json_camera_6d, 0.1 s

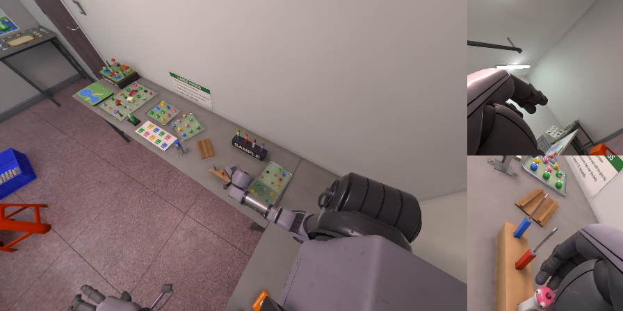R -19 128 932, 0 50 87, -41 -79 46, 28, tips 15 26 124, 22 68 125, 5 69 125, -11 40 66, -27 38 59. L -378 407 457, -77 14 63, 58 56 59, 96, tips 15 12 123, 26 -105 124, 5 -106 125, -16 -106 122, -40 -102 103. Base. Camera 983, 0 -50 -87
{"right": {"position": [-0.019, 0.128, 0.932], "rotation": [-0.911, 0.358, -0.205, -0.413, -0.789, 0.455], "gripper": 0.028, "thumb": [0.015, 0.026, 0.124], "index": [0.022, 0.068, 0.125], "middle": [0.005, 0.069, 0.125], "ring": [-0.011, 0.040, 0.066], "little": [-0.027, 0.038, 0.059]}, "left": {"position": [-0.378, 0.407, 0.457], "rotation": [0.268, -0.820, 0.506, 0.581, 0.557, 0.594], "gripper": 0.096, "thumb": [0.015, 0.012, 0.123], "index": [0.026, -0.105, 0.124], "middle": [0.005, -0.106, 0.125], "ring": [-0.016, -0.106, 0.122], "little": [-0.040, -0.102, 0.103]}, "base": [0.000, 0.000, 0.000]}

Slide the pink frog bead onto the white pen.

{"right": {"position": [-0.018, 0.126, 0.932], "rotation": [-0.780, 0.543, -0.312, -0.626, -0.675, 0.392], "gripper": 0.028, "thumb": [0.015, 0.026, 0.124], "index": [0.022, 0.068, 0.125], "middle": [0.005, 0.069, 0.125], "ring": [-0.011, 0.040, 0.065], "little": [-0.027, 0.038, 0.058]}, "left": {"position": [-0.378, 0.407, 0.457], "rotation": [0.268, -0.820, 0.506, 0.581, 0.557, 0.594], "gripper": 0.096, "thumb": [0.015, 0.012, 0.123], "index": [0.026, -0.105, 0.124], "middle": [0.005, -0.106, 0.125], "ring": [-0.016, -0.106, 0.122], "little": [-0.040, -0.102, 0.103]}, "base": [0.000, 0.000, 0.000]}
